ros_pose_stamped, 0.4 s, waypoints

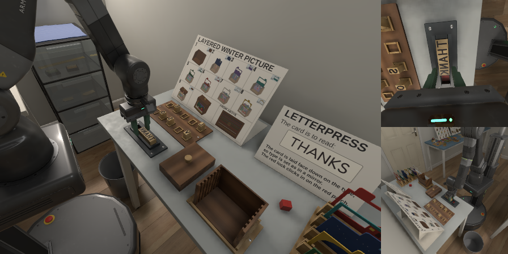R 393 -4 815, 0 0 -100, -99 -13 0, 35. Base. Camera 225 -503 1286, 46 59 -66, 82 -57 6
pose: {position: {x: 0.3931, y: -0.0043, z: 0.8150}, orientation: {x: 0.751, y: -0.661, z: 0.000, w: 0.000}}
gripper: {position: 0.0353}
base: {forward: 0.0000, left: 0.0000, turn_left: 0.000}

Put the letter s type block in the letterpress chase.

pose: {position: {x: 0.3929, y: -0.0036, z: 0.8185}, orientation: {x: 0.751, y: -0.661, z: 0.001, w: 0.001}}
gripper: {position: 0.0408}
base: {forward: 0.0001, left: -0.0001, turn_left: 0.000}
